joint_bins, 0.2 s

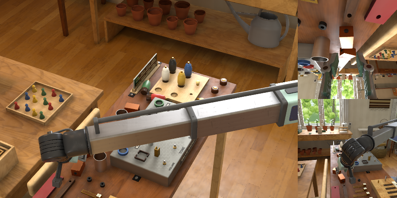R joints -40 88 245 271 -34 -103 -68, 831 499 73, 16 -58 -80, 97 26 0, 39. Torso joints 637. Base. Camera 132 1300 1204, 36 -67 -65, -89 -46 -1

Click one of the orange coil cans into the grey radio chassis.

125 125 130 130 117 124 129 103 128 128 128 128
